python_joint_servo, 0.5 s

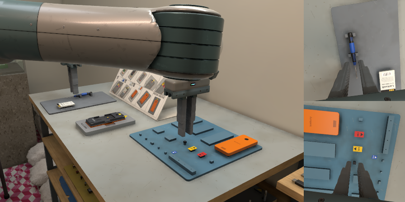R joints 81 79 -89 105 -94 83 -34, 501 -538 53, 1 0 -100, -87 50 -1, 17. L joints 89 22 -99 86 90 -80 -142, 657 78 46, 0 -1 -100, -44 -90 0, 23. Torso joints 707. Base. Camera -183 -811 402, 82 47 -33, 50 -87 0
right.servo_j([1.418, 1.382, -1.550, 1.839, -1.642, 1.448, -0.590])
right.gripper.move(0.017)
left.servo_j([1.562, 0.377, -1.736, 1.503, 1.571, -1.392, -2.475])
left.gripper.move(0.023)
torso.move(0.707)
base.move(0.000, 0.000, 0.000)

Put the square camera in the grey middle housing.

right.servo_j([1.420, 1.382, -1.548, 1.839, -1.640, 1.451, -0.652])
left.servo_j([1.598, 0.380, -1.742, 1.508, 1.606, -1.402, -2.479])
